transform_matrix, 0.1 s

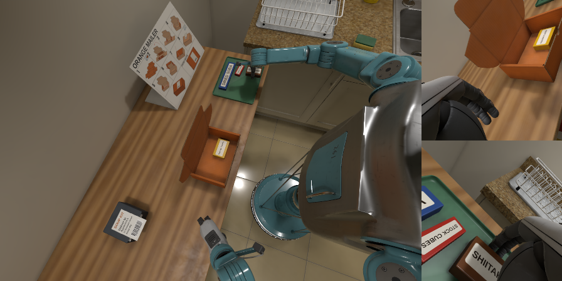R 453 -516 921, 0 0 -100, 5 -100 0, 66, tips 15 6 124, 21 88 126, 4 87 125. L 404 285 1052, 0 0 -100, -87 50 0, 40, tips 15 -19 124, 21 -74 126, 4 -74 125. Base. Camera 378 243 1762, 18 -34 -92, -94 -32 -7
right matrix: 0.999 0.050 -0.005 0.453 0.050 -0.999 -0.001 -0.516 -0.005 0.000 -1.000 0.921; gripper: 0.066; thumb: 0.015 0.006 0.124; index: 0.021 0.088 0.126; middle: 0.004 0.087 0.125
left matrix: -0.499 -0.866 0.002 0.404 -0.866 0.499 0.000 0.285 -0.001 -0.002 -1.000 1.052; gripper: 0.040; thumb: 0.015 -0.019 0.124; index: 0.021 -0.074 0.126; middle: 0.004 -0.074 0.125
base: 0.000 0.000 0.000

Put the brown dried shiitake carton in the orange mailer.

right matrix: 0.999 0.050 -0.002 0.453 0.050 -0.999 -0.002 -0.517 -0.002 0.002 -1.000 0.920; gripper: 0.065; thumb: 0.015 0.008 0.124; index: 0.021 0.087 0.126; middle: 0.004 0.086 0.125
left matrix: -0.499 -0.867 0.003 0.404 -0.867 0.499 0.000 0.285 -0.001 -0.002 -1.000 1.052; thumb: 0.015 -0.020 0.125; index: 0.021 -0.075 0.126
